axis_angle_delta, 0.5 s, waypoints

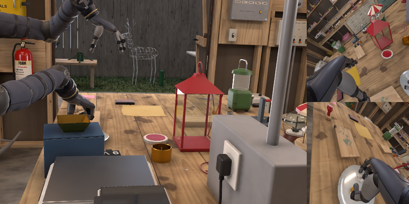R 496 2 846, 0 0 -100, 69 72 0, 20, tips 17 22 106, 17 71 108, 6 44 74, -10 40 66, -21 39 59. L 592 149 1107, 0 0 -100, -100 0 0, 96, tips 15 12 123, 21 -106 124, 4 -106 125, -13 -107 122, -28 -104 102. Camera 556 -1194 1224, 16 96 -23, 99 -16 5

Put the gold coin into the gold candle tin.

right position: 0.2 -2.4 -1.6; rotation: -0.02 0.01 1.00 31.9; gripper: 2.0; thumb: 0.0 0.0 0.0; index: 0.0 0.0 0.0; middle: 0.0 0.0 0.0; ring: 0.0 -0.1 -0.1; little: 0.0 0.0 0.0
left position: 0.0 0.0 0.0
